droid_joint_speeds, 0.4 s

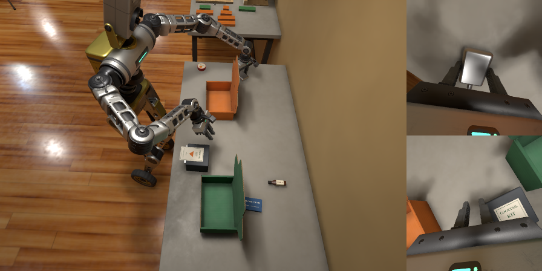R joints 89 37 -107 113 51 -70 87, 485 -120 138, 50 0 -87, 0 -100 0, 22. L joints 71 50 -96 47 96 -66 -38, 507 472 16, 0 0 -100, -57 -82 0, 57. Torso joints 437. Base. Camera 640 -732 1117, -16 51 -84, 95 33 1

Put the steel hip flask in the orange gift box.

[0.00, 0.00, 0.00, 0.00, 0.00, 0.00, 0.00, 0.80, 0.11, 0.11, 0.01, 0.18, -0.05, -0.11, 0.09, 0.53, 0.000, 0.000, 0.000, 0.000]
